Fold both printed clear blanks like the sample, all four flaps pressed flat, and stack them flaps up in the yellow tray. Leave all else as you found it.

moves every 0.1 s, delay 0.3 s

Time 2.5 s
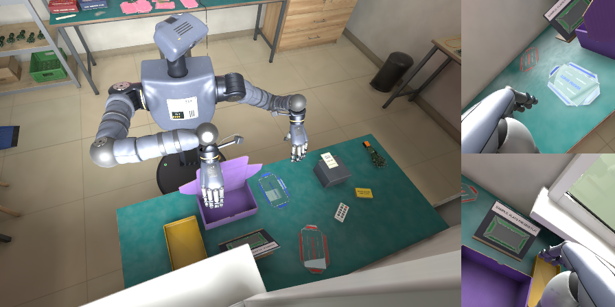C557 R497695336500600500521500402096t515488623i521606624m504606625r487607622l472604602e412656347 L579721400500600500480500598096t515512623i521394624m504394625r487393622l472396602e567727480

hold
R501499497 L498499496499502500500
R503498491 L496498490498506500500
R505495487 L494497484498511499500
R505490485 L491496480497514499500
R505485487 L490495476496516500500
R503481491 L490495475495517501500
R502485496 L489495474495517501500
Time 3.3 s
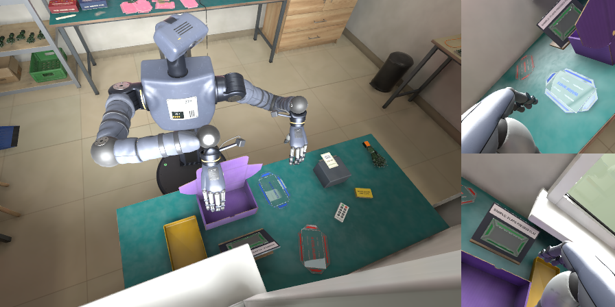C557 R498694332500600500521500402096t515488623i521606624m504606625r487607622l472604602e412656347 L577720395501600497491503600096t515512623i521394624m504394625r487393622l472396602e569726479

L489495474495517500500
R500499499 L489494474496517500500
R499500499 L490494474496517501500
L490495474495517502500
L490495474495517502500
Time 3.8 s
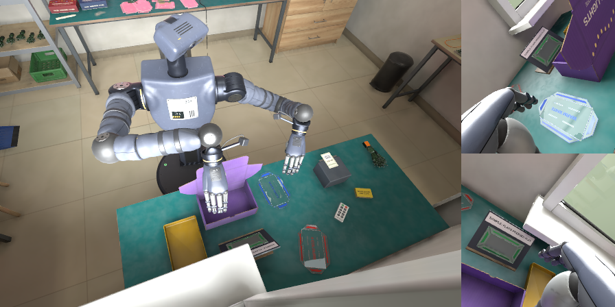C557 R499687329500600500521500402096t515488623i521606624m504606625r487607622l472604602e414653349 L571717381498599490523510597096t515512623i521394624m504394625r487393622l472396602e576721471

L490495474496517502500
L490494473496517503500
L490494473496517503500
L490495473496517503500
L490495473496517503500
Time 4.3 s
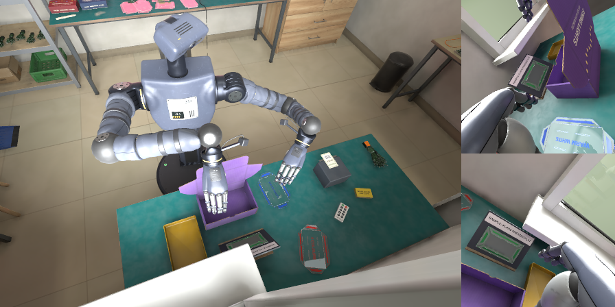C557 R499687329500600500521500402096t515488623i521606624m504606625r487607622l472604602e414653349 L565715367491598485552518584096t515512623i521394624m504394625r487393622l472396602e583713462

L490495473496517503500
L490495473497517504500
L489495473497517504500
L490495474497517503500
L491495475497516503500
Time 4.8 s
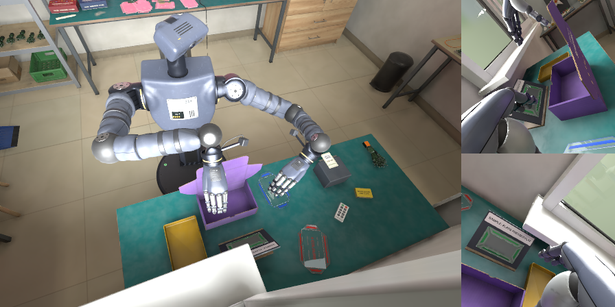C557 R499687329500600500521500402096t515488623i521606624m504606625r487607622l472604602e414653349 L559712352480596483574526562096t515512623i521394624m504394625r487393622l472396602e586708444

L492496479498513503500
L494497484499510502500
L496498491499506501500
hold
L500500500500500500500
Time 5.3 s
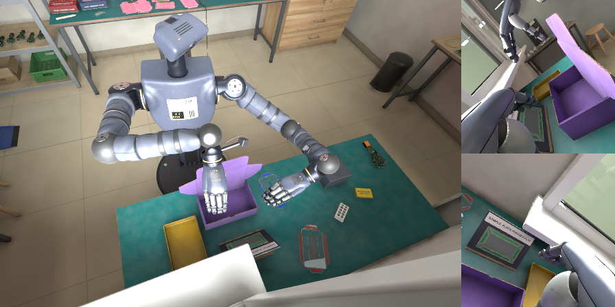C557 R499687329500600500521500402096t515488623i521606624m504606625r487607622l472604602e414653349 L554709339469594487586534537096t515512623i521394624m504394625r487393622l472396602e580709421

hold
hold
R500499500 L500498500
R500495500e500496500 L500495500e500496500
R500491500e500492500 L500491500e499492500
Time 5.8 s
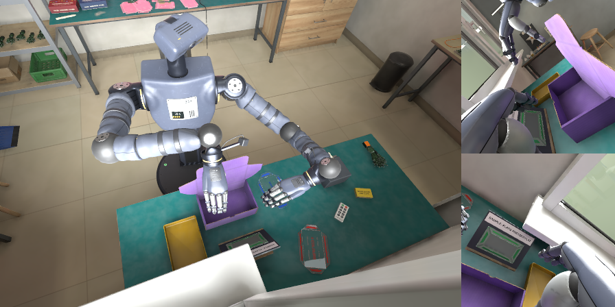C557 R499687329500600500521500402096t515488623i521606624m504606625r487607622l472604602e414653349 L554709338468594487588534534096t515512623i521394624m504394625r487393622l472396602e578709416

R500487500e500487500 L499487500e499487500
R499483501e500483500 L499484501e500483501
R499479501e500480500 L500480501e500480500
R500476500e500478500 L500476500e500478499
R500473500e501476501 L500472500e500476498
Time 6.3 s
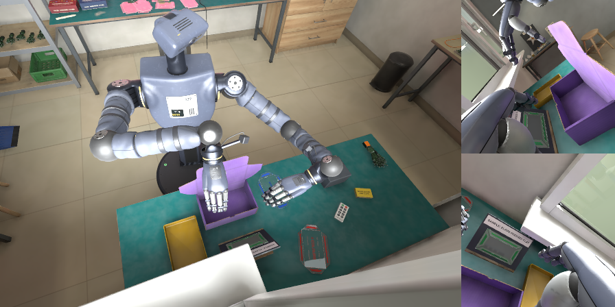C557 R499683329500600500521500402096t515488623i521606624m504606625r487607622l472604602e414650349 L554705338468594487588534534096t515512623i521394624m504394625r487393622l472396602e578705416

R500475500e500477501 L499475500e500477499
R500478500e500478500 L499477500e500478500
R500479500e500478500 L500479500e500478500
R500479500e500478500 L500479500e500478500
R500479500e500479500 L500479500e500479500
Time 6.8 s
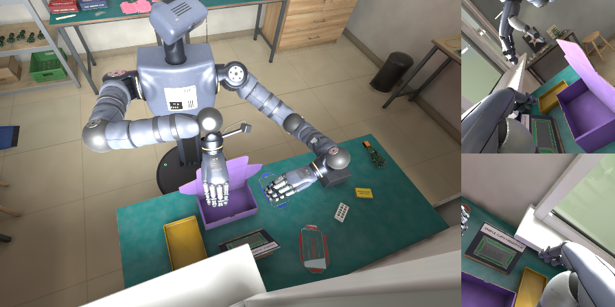C557 R499669329500600500520500402096t515488623i521606624m504606625r487607622l472604602e414638349 L553692338468594487588534534096t515512623i521394624m504394625r487393622l472396602e578693416

R499478500e500479500 L500478501e500479500
R499479500e500479500 L500479501e500479500
R500479500e500478500 L500479500e500479500
R500480501e500479500 L500479500e500479500
R500478501e500479500 L500478500e500479500
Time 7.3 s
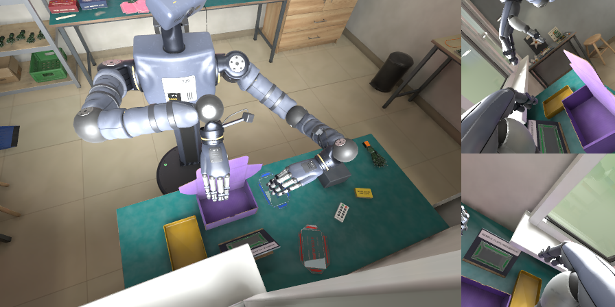C557 R499658329500600500520500402096t515488623i521606624m504606625r487607622l472604602e414626349 L554680338468594487588534534096t515512623i521394624m504394625r487393622l472396602e578682416

R500479500e500480500 L499479500e500479500
R500478500e500479500 L499479500e500479500
R499480500e500479500 L500480500e500479501
R499479500e499479500 L500479500e500479500
R500479500e500479500 L500478500e500479500
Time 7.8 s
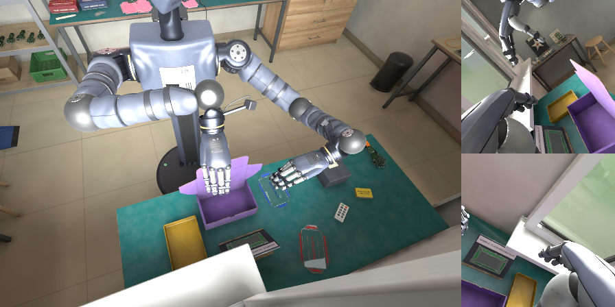C557 R499646329500600500521500402096t515488623i521606624m504606625r487607622l472604602e414614349 L554668338468594487588534534096t515512623i521394624m504394625r487393622l472396602e578670416

R500478500e500479500 L500478500e500479500
R500479500e500479500 L500479500e500479500
R500480500e500480500 L500480500e500480501
R500481500e500480500 L499481500e500480501
R499479500e500479500 L499479501e500480500
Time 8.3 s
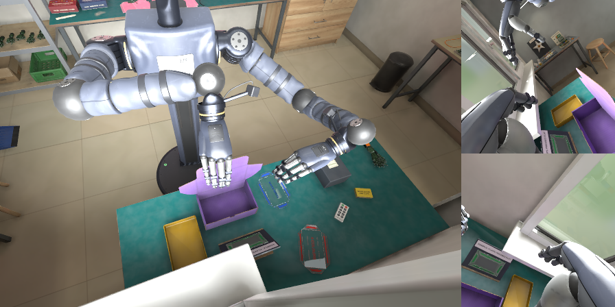C557 R499635329500600500521500402096t515488623i521606624m504606625r487607622l472604602e414603349 L554657338468594487588534534096t515512623i521394624m504394625r487393622l472396602e578659415

R499479500e500480500 L500479501e500480500
R500480501e500480500 L500480500e500480500
R500481501e500480500 L500480500e500480500
R500481500e500481500 L500481500e500480500
R500484500e499482499 L500484500e500482501
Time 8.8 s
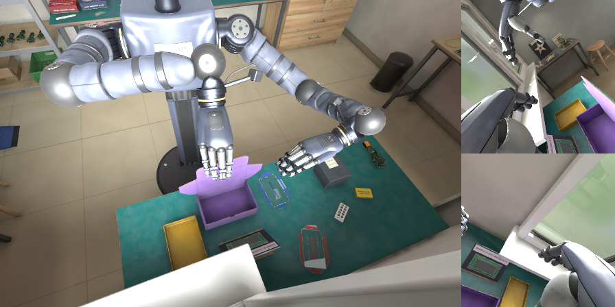C557 R499624329500600500520500402096t515488623i521606624m504606625r487607622l472604602e414592349 L554646338468594487588534534096t515512623i521394624m504394625r487393622l472396602e578648416

R500488500e499485499 L500488500e500485502
R499492500e499491499 L499492500e500490501
hold
L500499500
hold
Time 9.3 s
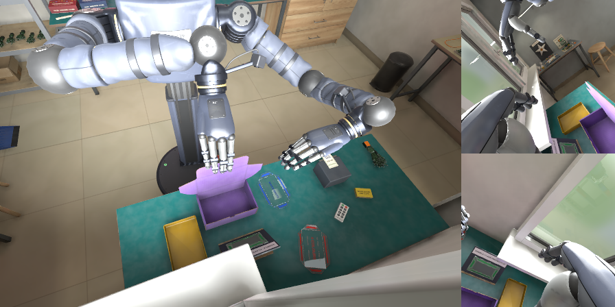C557 R499616329500600500521500402096t515488623i521606624m504606625r487607622l472604602e414582349 L554638338468594487588534534096t515512623i521394624m504394625r487393622l472396602e578638416

hold
hold
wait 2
R500501502502500498500
R500504504505500497500
R499506506508500495500e493505497
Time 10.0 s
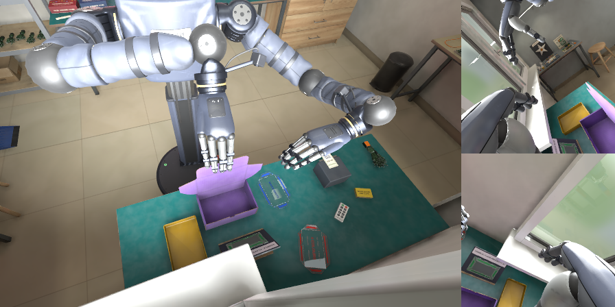C557 R499615329500600500521500402096t515488623i521606624m504606625r487607622l472604602e414581349 L554637338468594487588534534096t515512623i521394624m504394625r487393622l472396602e578637416

R499508509511501493500e490504497
R500509512514501491500e487508496
R499509514517501490500e485512495
R499507517520502488500e483513495
R499505519522504487500e480513496
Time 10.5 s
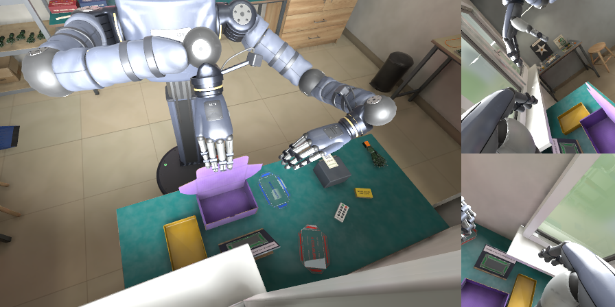C557 R500618332507599511520509403096t515488623i521606624m504606625r487607622l472604602e411583347 L554637338468594487587534534096t515512623i521394624m504394625r487393622l472396602e578637416

R498502521525505486500e479516496
R497498523528506484500e474517497
R496493524531507483500e471518498
R494487523533508483500e471522499
R491480520535510483500e468522501
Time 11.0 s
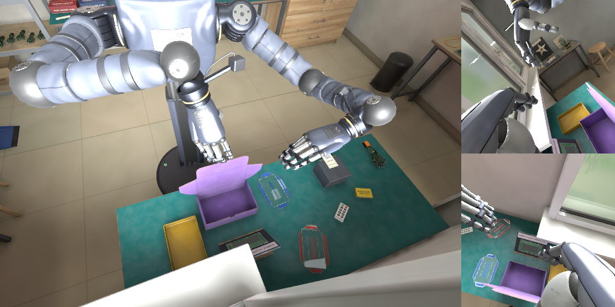C557 R500621343530584545521541411096t515488623i521606624m504606625r487607622l472604602e401591345 L554637338468594487587534534096t515512623i521394624m504394625r487393622l472396602e578637416

R489475517538512483500e467524503
R486469511541513483500e465523505
R482465505543514483500e465522508
R478461497545514484500e463522511
R474461489546515485500e463522514
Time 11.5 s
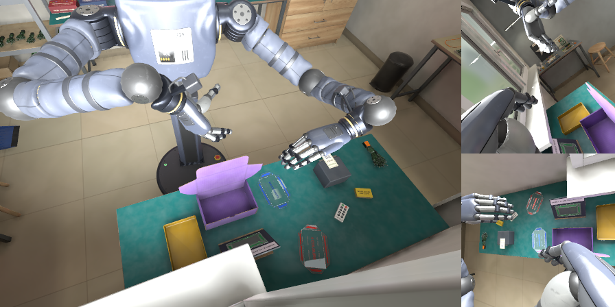C557 R498611355560529574528579446096t515488623i521606624m504606625r487607622l472604602e385602345 L554637338468594487587534534096t515512623i521394624m504394625r487393622l472396602e578637416

R470462481548515486500e463522517
R465466474550515487500e462519520
R461471467550514488500e464517522
R459478462551514489500e466516524
R456486459551513490500e465513527
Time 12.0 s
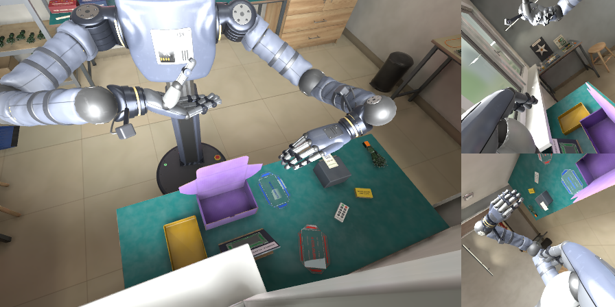C557 R486588351576454546547588510096t515488623i521606624m504606625r487607622l472604602e365613352 L554637338468594487587534534096t515512623i521394624m504394625r487393622l472396602e578637416

R454496458551512490500e466510529
R454505460551512491500e468506530
R454514463551512492500e470502531
R455522468550511492500e473500531
R458529474549510492500e475498531
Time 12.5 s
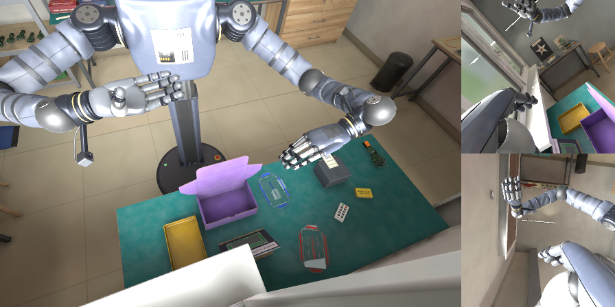C557 R463577328566433467570539560096t515488623i521606624m504606625r487607622l472604602e346620365 L554637338468594487587534534096t515512623i521394624m504394625r487393622l472396602e578637416

R461534481548510492500e478494530
R463537488546509493500
R466540496544509494500
R470540502542509495500
R473540509540508495500
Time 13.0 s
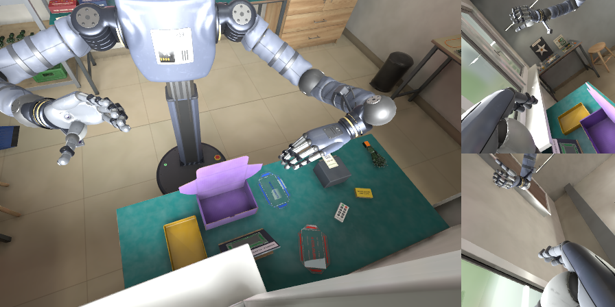C557 R439592310547485413583472549096t515488623i521606624m504606625r487607622l472604602e331619382 L554637338468594487588534534096t515512623i521394624m504394625r487393622l472396602e578637416

R476538514538508496500
R480536518536508497500
R483532522534508497500
R485529524531507498500
R487526525528506499500
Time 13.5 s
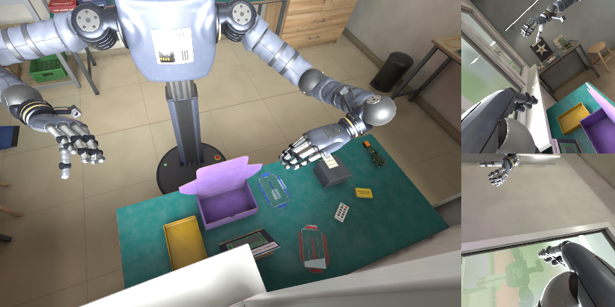C557 R423616312535549420582443501096t515488623i521606624m504606625r487607622l472604602e322611397 L554637338468594487588534534096t515512623i521394624m504394625r487393622l472396602e578637416

R490522524525505499500
R492518523522505499500
R493514521519505500500e499488510
R495511518516504500500e499488508
R496509515512503500500
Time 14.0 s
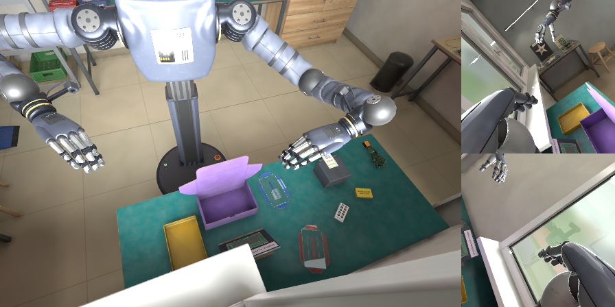C557 R415632326529584454578451460096t515488623i521606624m504606625r487607622l472604602e319603407 L554637338468594487588534534096t515512623i521394624m504394625r487393622l472396602e578637416

R497507511509502500500
R498503507506501500500
hold
R500500501
hold
